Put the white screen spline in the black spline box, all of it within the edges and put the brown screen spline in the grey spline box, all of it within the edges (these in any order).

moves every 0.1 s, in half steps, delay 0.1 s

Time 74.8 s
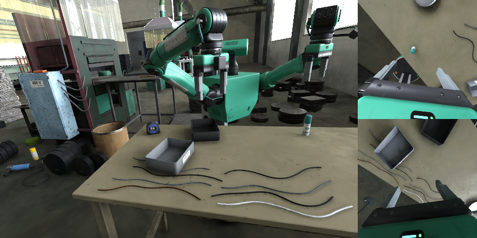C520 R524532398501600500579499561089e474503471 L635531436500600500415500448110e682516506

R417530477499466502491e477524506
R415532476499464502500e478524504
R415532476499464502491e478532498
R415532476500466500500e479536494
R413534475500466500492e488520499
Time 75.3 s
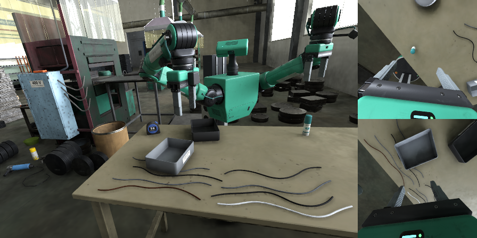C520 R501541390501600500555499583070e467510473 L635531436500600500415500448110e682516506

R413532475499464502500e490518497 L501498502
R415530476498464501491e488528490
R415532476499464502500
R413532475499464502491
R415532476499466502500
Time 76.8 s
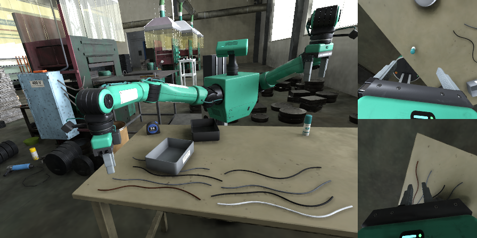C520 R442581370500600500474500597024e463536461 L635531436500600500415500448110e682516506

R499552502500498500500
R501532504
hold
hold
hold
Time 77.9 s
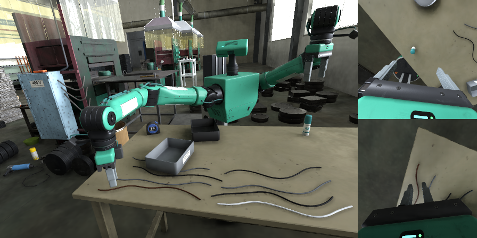C520 R442588371500600500473500596024e461539462 L635531436500600500415500448110e682516506

hold
hold
R501500504
R501504504
R501508504
R503508505
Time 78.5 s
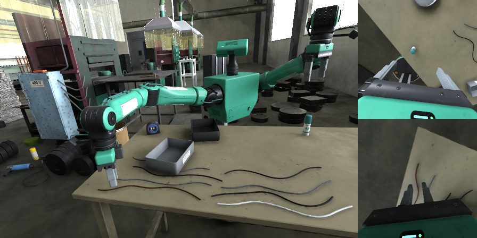C520 R442589371500600500473500596024e461539462 L635531436500600500415500448110e682516506

R503508505
R501508504
R501508504
R501508504
R501508504
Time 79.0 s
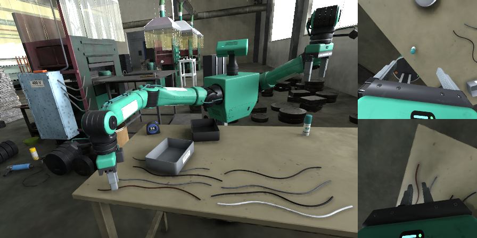C520 R442592371500600500473500596024e460541462 L635531436500600500415500448110e682516506

R501508504
R502508507
R502508507
R501508504
R501496504
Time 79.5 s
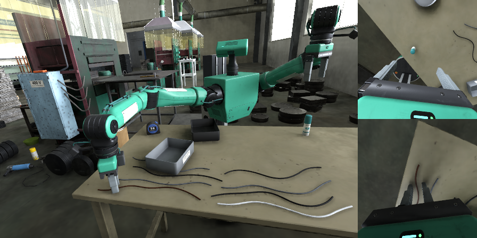C520 R442595371500600500473500596024e460542462 L635531436500600500415500448110e682516506

hold
hold
hold
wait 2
R501498504500500500493
hold
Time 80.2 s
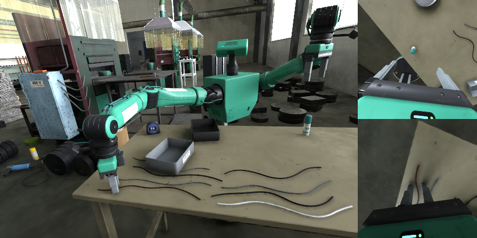C520 R442595371500600500473500596024e460542462 L635531436500600500415500448110e682516506

R501496504500502500493
hold
R502498507498500499496
R502498507
R501498504500500500497
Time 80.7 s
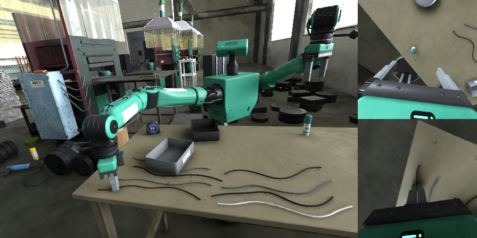C520 R442595371500600500474500597004e459543463 L635531436500600500415500448110e682516506

hold
hold
hold
R500496506
R503492505500500500504
R503484505
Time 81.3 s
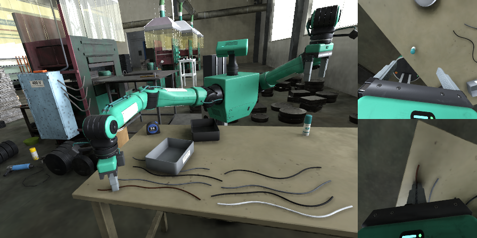C520 R442595371500600500474500597003e460542462 L635531436500600500415500448110e682516506

R505472505
R505462504
R507448504499498502500
R512436503
R516420502498496501500
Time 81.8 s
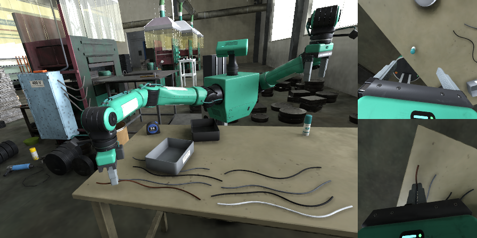C520 R443586370500600500473500596003e462537462 L635531435500600500415500448110e682516506

R518410501498494501500
R520400502496490501500
R525396499496486501500
R530392498495482503500
R534394499495478505500
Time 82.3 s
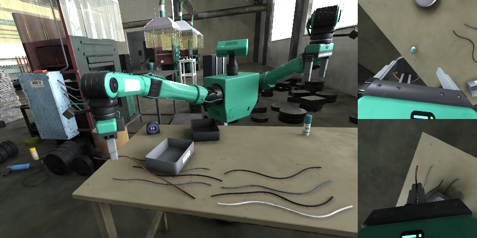C520 R448563370499600497466502594003e466527461 L635531436500600500415500448110e682516506

R536394498492476506500
R538396498492472506500
R543398504495470505500
R546404507496468505500
R550414514499468504500e540454497
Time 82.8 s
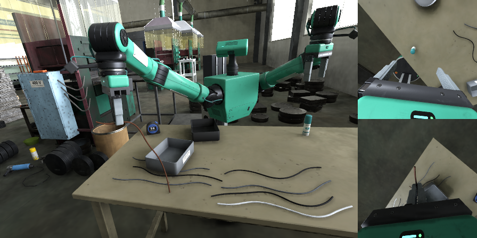C520 R459533369495599490442506581003e477511460 L635531436500600500415500448110e682516506

R552424521501470502500
R552434529504472501500
R551448533508472500500
R544462535511476499500
R540472536509480496500
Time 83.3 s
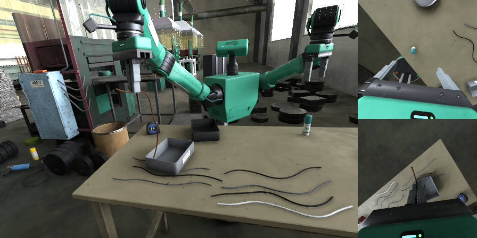C520 R471517374496600491423502564003e482504462 L635531436500600500415500448110e682516506

R532484532510486494500
R525490528510490494500e509492505
R517496519507494498500e511488505
R512496516502496499500e507490504
Re504496499
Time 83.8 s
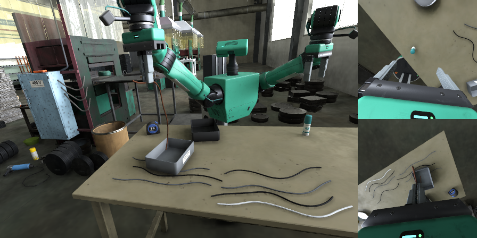C520 R479513381499600499416500554003e483500465 L635531436500600500415500448110e682516506

hold
hold
hold
R501498504500500500500
hold
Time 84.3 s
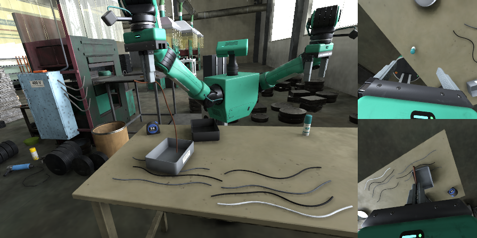C520 R479513382500600500415500553003e483500465 L635531436500600500415500448110e682516506

hold
hold
hold
hold
hold
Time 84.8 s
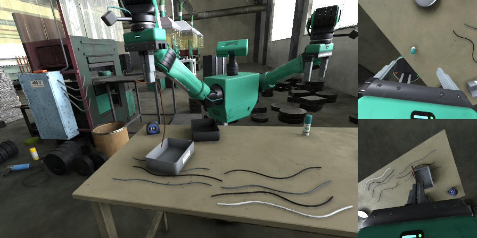C520 R479513382500600500415500553003e483500465 L635531436500600500415500448110e682516506

hold
hold
hold
hold
R500516500
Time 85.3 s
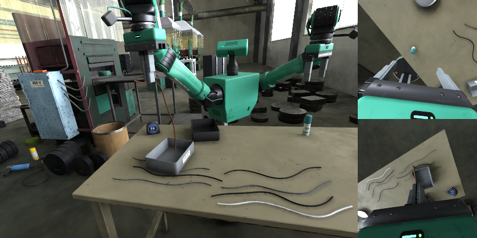C520 R479513382500600500415500553003e483500465 L635531436500600500415500448110e682516506

R499536498
R498552499
R501556504
R507556519e458522523
R513554535e456512537
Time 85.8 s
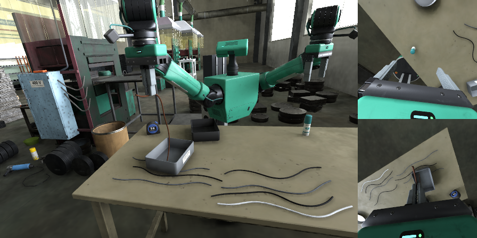C520 R479525381500600500415500553003e474505469 L635531435500600500415500448110e682516506

R521548552e455510550
R524544561e459508555
R523544565e460512553
R518548561e456526544
R509558548e458538530
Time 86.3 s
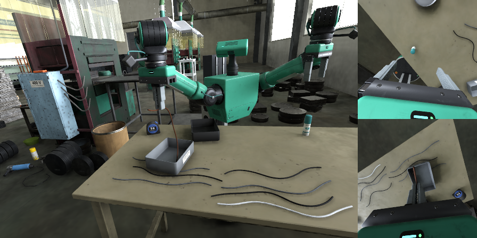C520 R484538394499600499415500553003e464508482 L635531436500600500415500448110e682516506

R500568535e465542521
R491574524e468544516
R489572518e474538511
R488562513e481528509
R490546512500498500500e488520507
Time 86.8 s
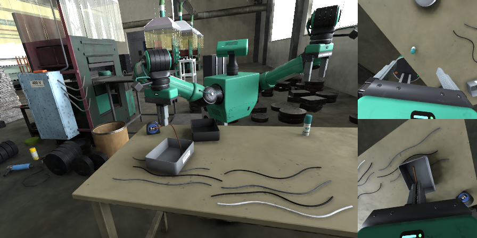C520 R483558402500600500415500553003e453519490 L635531436500600500415500448110e682516506

R496524507
hold
hold
hold
hold
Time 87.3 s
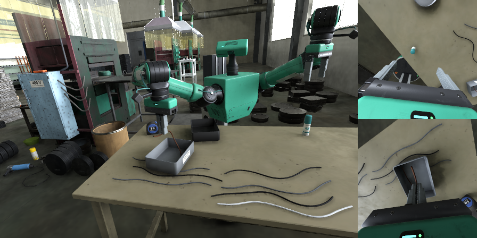C520 R482563403500600500415500553003e452521490 L635531436500600500415500448110e682516506

hold
R499498502
hold
R499498502
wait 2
R497514510501500502500
R494532515503500505500
R491546518504500507500
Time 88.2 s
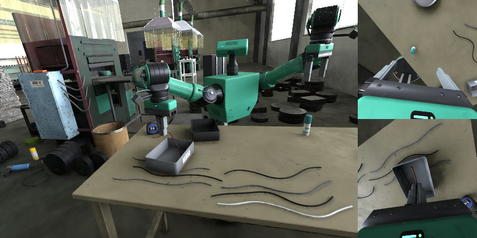C520 R481566404499600501415498553003e452521491 L635531436500600500415500448110e682516506

R490554520506502510500
R490556520508502515500
R489552518513500520500e510494478
R492546512516500525500e517494463
R493538509517500528500e519498455
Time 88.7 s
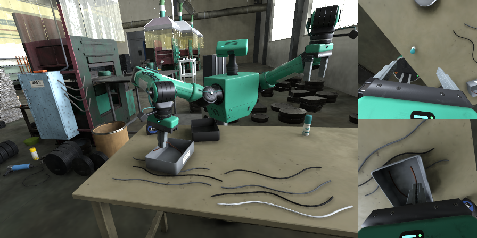C520 R478582408483598511417479552003e453521488 L635531436500600500415500448110e682516506

R494534507517500528500e520504450
R492530506517500528500e522502450
R494526507516500525500e530490452
R496520505514500523500e537476457
R499510504e524484474
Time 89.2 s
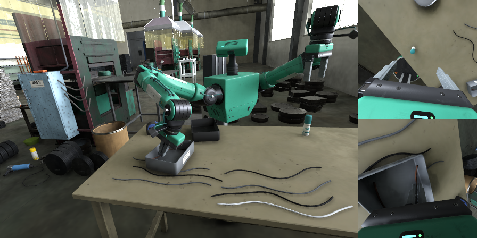C520 R476590409459588526426452547003e460518476 L635531436500600500415500448110e682516506

R499502502501500504500
R499498504
R499496504500500500500
R501496502500500500515
R501498502
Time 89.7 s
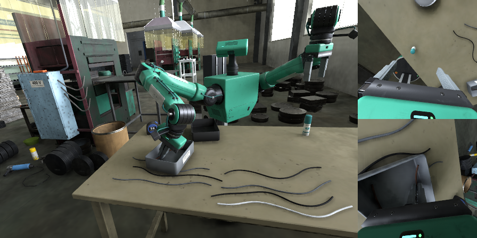C520 R476591409458587526427450547015e461517475 L635531436500600500415500448110e682516506

hold
hold
R501494502
R501478502
R501458502499500498500
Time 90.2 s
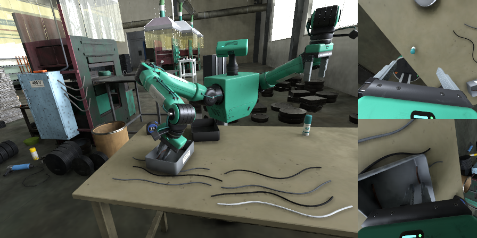C520 R476589409458587527427450547018e461517476 L635531435500600500415500448110e682516506

R504436499494500490500
R509420498488500482500
R513414497484500477500e489486538
R513416497482500474500e488490536
R511430497488500478500e490494526
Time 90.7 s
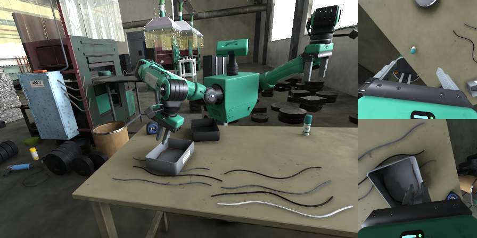C520 R479569408473595517420468551018e459513485 L635531436500600500415500448110e682516506

R509450498492500483500e499488516
R504474499496500493500e504488507
Re504494501
hold
R501498504500500500500
